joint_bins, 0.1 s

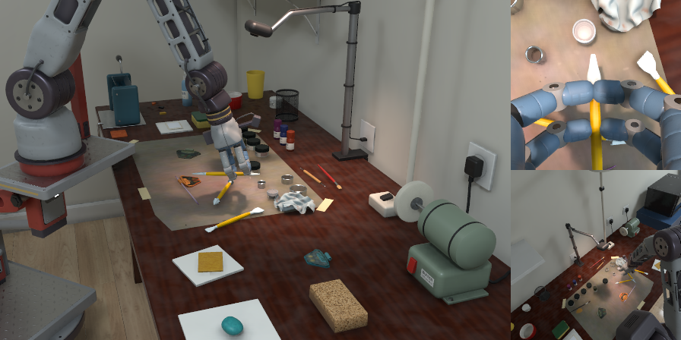R joints -17 26 129 20 7 60, 772 154 68, 29 13 -95, 46 -89 2, 0, tips 18 -8 130, 18 5 130, -18 10 131, -18 -11 131. Torso joints 349. Base. Camera 1383 -991 648, -41 82 -40, 89 45 0

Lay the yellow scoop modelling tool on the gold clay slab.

137 127 127 131 131 123 0 128 128 128 128 128 128 128 128 128 128 128 128 128 128 128 128
